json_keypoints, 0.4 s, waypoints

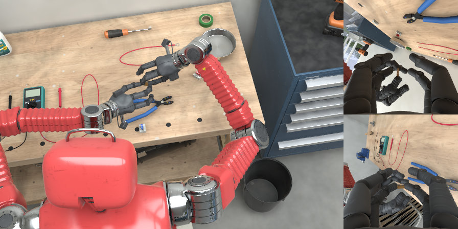R 532 -134 1068, 11 76 -64, 30 -64 -71, 30, tips 18 -23 147, 18 23 147, -18 14 145, -18 -15 145. L 499 -123 1040, 58 -71 -40, 58 70 -41, 33, tips 18 24 147, 18 -25 147, -18 -25 146, -18 24 147. Camera -255 -177 2243, 47 -2 -88, -14 -99 -5
{"right": {"points": [518.4, -225.8, 1144.5, 524.6, -118.2, 1086.1, 539.6, -150.1, 1050.4], "thumb": [18.4, -23.1, 146.6], "index": [18.4, 23.0, 146.7], "middle": [-18.4, 14.4, 145.0], "ring": [-18.4, -15.0, 144.8]}, "left": {"points": [429.6, -38.2, 1088.2, 514.2, -104.7, 1028.8, 483.4, -142.1, 1050.3], "thumb": [18.4, 24.4, 146.5], "index": [18.4, -24.6, 146.5], "middle": [-18.4, -24.7, 146.5], "ring": [-18.4, 24.4, 146.6]}}

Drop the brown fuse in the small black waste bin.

{"right": {"points": [511.6, -267.5, 1161.3, 522.4, -159.6, 1104.2, 536.5, -191.5, 1068.4], "thumb": [18.4, -23.4, 146.8], "index": [18.4, 22.7, 147.1], "middle": [-18.4, -4.2, 136.3], "ring": [-18.4, 3.6, 136.1]}, "left": {"points": [419.5, -28.7, 1090.1, 504.1, -95.2, 1030.7, 473.3, -132.5, 1052.2], "thumb": [18.4, 24.5, 146.5], "index": [18.4, -25.0, 146.4], "middle": [-18.4, -24.6, 146.5], "ring": [-18.4, 24.9, 146.1]}}
